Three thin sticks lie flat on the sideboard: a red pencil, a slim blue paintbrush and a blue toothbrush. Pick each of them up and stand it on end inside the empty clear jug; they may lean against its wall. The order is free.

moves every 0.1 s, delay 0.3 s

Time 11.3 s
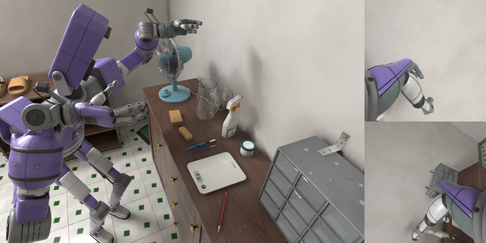C540 R466588378566487574574520436096t515488623i521606624m504606625r487607622e401651320 L519576484575480437435491425032t516487614i516423609m506457574r490460566e449631547

L514544472504509497500t501490499i500505500e498532493
L512544473507508497500t501493500i501504500e498532490
L510545471510507498500t500495500i500503500e500533487
L508544470512505498500t500503500i501504499e501525488
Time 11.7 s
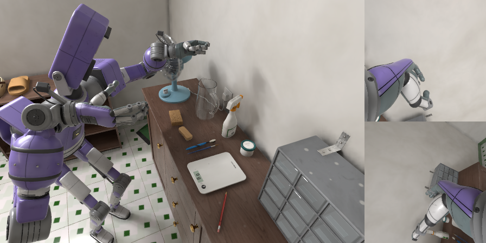C540 R466588378566487574574520436096t515488623i521606624m504606625r487607622e401651320 L527594473562475426422494437015t517475606i517434607m506457574r490460566e452652543

L507543470513504497500t501495497i502511496m500500498r500500498e500515493
L505543470515503497500t500499500i500500501m500500501r500500501
L504543469517502498500t500494498i500504498m500500499r500500499
L503541469517502498500t500501501i499494502m500500501r500500501
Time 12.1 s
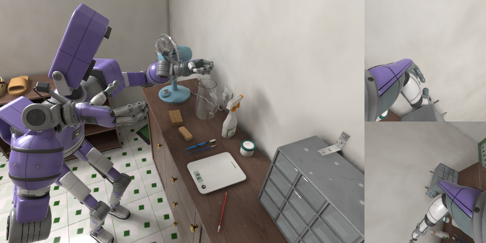C540 R466588378566487574574520436096t515488623i521606624m504606625r487607622e401651320 L530613460555485417417505444009t517471606i518438607m506457574r490460566e452664538

L503541468518502497500t500501501i499496501e507508489
L503541468519501497500e509508487
L502540468519501498500e511509485
L503540468519502499500e512509483
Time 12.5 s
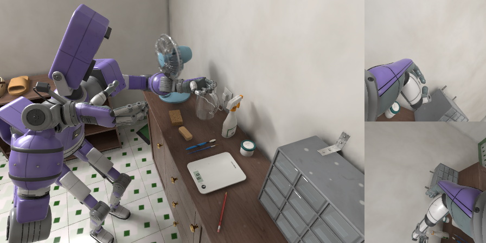C540 R466588378566487574574520436096t515488623i521606624m504606625r487607622e401651320 L532632447551504414416522451004t518467605i518440607m506457573r490460566e454669535

L504539468519503500500e513508482
L505538467519504500500e514507479
L506536467518504501500e516505478
L507535466518504502500e518503476
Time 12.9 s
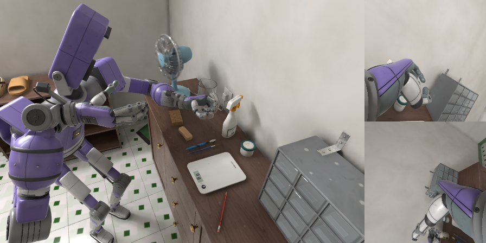C540 R466588378567487574574520436096t515488623i521606624m504606625r487607622e401651320 L533651433550527418416538461006t517468606i518437608m506457574r490460566e458674528

L509534466518505503500
L511530466518507505500
L512526468516507507500
L514522469515507508500
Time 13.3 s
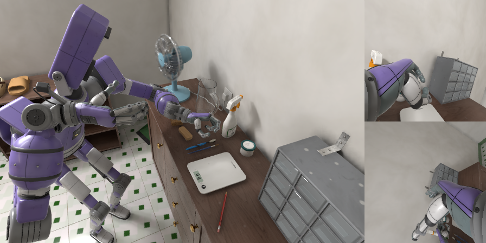C540 R466588378566487574574520436096t515488623i521606624m504606625r487607622e401651320 L536667418545549425413545478006t517468606i518437608m506457574r490460566e465676518

L515518471514508510500
L516512474512509512500
L517508474511509514500
L517507475510508514500
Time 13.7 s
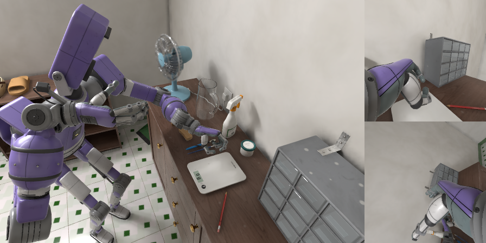C540 R466588378567487574574520436096t515488623i521606624m504606625r487607622e401651320 L540678406533567434409540495006t517468606i518437608m506457574r490460566e474674505

L517509475510509514500
L516512476510509513500
L513515477509508511500
L510518479508507510500
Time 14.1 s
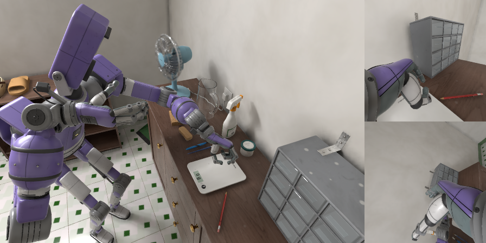C540 R466588378567487574574520436096t515488623i521606624m504606625r487607622e401651320 L547684394508583445403519515006t517468606i518437608m506457574r490460566e482665491

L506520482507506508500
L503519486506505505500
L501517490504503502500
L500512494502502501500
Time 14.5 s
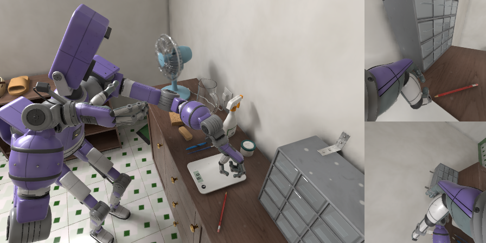C540 R466588378567487574574520436096t515488623i521606624m504606625r487607622e401651320 L551691385487589457404500528006t517468606i518437608m506457574r490460566e486658473

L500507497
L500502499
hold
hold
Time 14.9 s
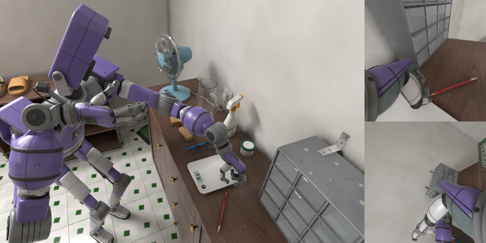C540 R466588378566487574574520436096t515488623i521606624m504606625r487607622e401651320 L551698381482591462406495533006t517468606i518437608m506457574r490460566e485656463

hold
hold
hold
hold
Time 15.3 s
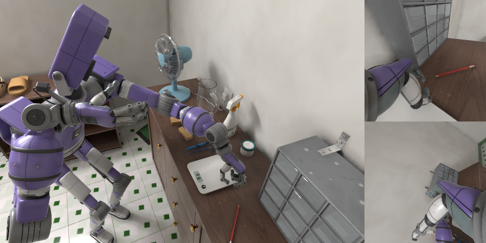C540 R466588378566487574574520436096t515488623i521606624m504606625r487607622e401651320 L551698381482591462406495533006t517468606i518437608m506457574r490460566e485656462

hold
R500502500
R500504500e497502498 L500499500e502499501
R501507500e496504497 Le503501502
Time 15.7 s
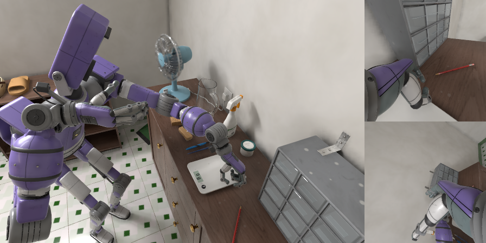C540 R466588378566487574574520436096t515488623i521606624m504606625r487607622e401651320 L551698381482591462406495533006t517468606i518437608m506457574r490460566e485656462

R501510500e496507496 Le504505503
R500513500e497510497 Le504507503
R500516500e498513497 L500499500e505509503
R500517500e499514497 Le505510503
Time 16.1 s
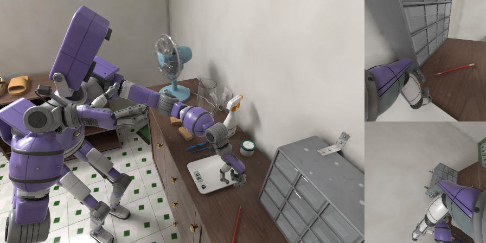C540 R466590378566487574574520436096t515488623i521606624m504606625r487607622e400652319 L551698381482591462406495533006t517468606i518437608m506457574r490460566e486657463

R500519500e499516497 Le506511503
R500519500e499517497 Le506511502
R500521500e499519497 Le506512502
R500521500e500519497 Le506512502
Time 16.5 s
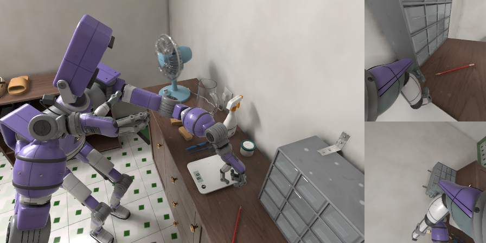C540 R466597378566487574574520436096t515488623i521606624m504606625r487607622e399658318 L551698381482591462406495532006t517468606i518437608m506457574r490460566e487661464

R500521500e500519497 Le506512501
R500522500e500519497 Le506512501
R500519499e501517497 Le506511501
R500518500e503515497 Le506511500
